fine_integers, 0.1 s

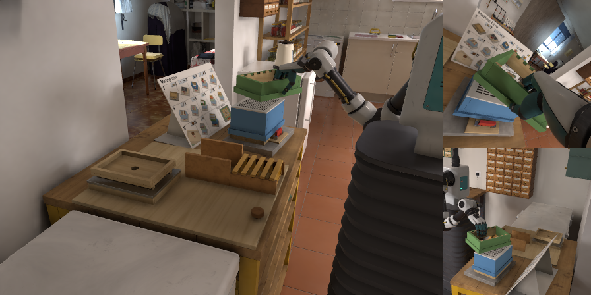R 513 -332 232, 28 -7 -96, 93 -21 29, 16, tips 15 30 124, 22 63 126, 4 60 125, -12 58 122, -28 58 109. Base. Camera 41 888 572, 47 -78 -42, -85 -52 1
51315,-33241,23208,22603,18136,2670,1630,1497,3017,12430,2188,6257,12556,385,6038,12486,-1237,5781,12203,-2846,5832,10946,0,0,0

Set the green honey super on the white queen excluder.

51312,-33211,23337,22560,18090,2695,165,1369,6047,11223,2059,4488,11861,422,5432,12203,-1222,5323,12043,-2824,5694,10935,-3,-996,-237
